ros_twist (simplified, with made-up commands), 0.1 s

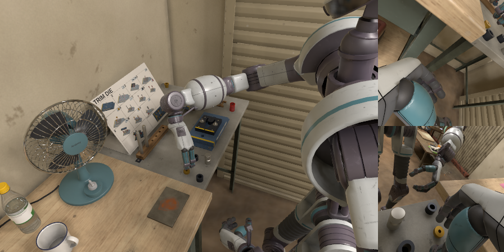R 481 -115 915, -3 1 -100, -52 86 2, 45, tips 22 25 153, 33 91 155, 9 89 155. L 221 25 778, -20 -90 -39, -87 -2 49, 40, tips 21 -27 153, 30 -88 155, 6 -88 154. Base. Camera 211 596 1695, 26 -74 -62, -95 -31 -4

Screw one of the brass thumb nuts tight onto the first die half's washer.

right_twist: {linear: {x: 0.014, y: 0.059, z: -0.016}, angular: {x: -0.04, y: 0.02, z: -0.16}}
right_gripper: {position: 0.042}
right_thumb: {thumb_x: 0.000, thumb_y: 0.000, thumb_z: 0.000}
right_index: {index_x: 0.000, index_y: 0.000, index_z: 0.000}
right_middle: {middle_x: 0.000, middle_y: 0.000, middle_z: 0.000}
left_twist: {linear: {x: 0.000, y: 0.000, z: 0.000}, angular: {x: 0.00, y: 0.00, z: 0.00}}
left_gripper: {position: 0.040}
left_thumb: {thumb_x: 0.000, thumb_y: 0.000, thumb_z: 0.000}
left_index: {index_x: 0.000, index_y: 0.000, index_z: 0.000}
left_middle: {middle_x: 0.000, middle_y: 0.000, middle_z: 0.000}
cmd_vel: {linear: {x: 0.000, y: 0.000}, angular: {z: 0.00}}
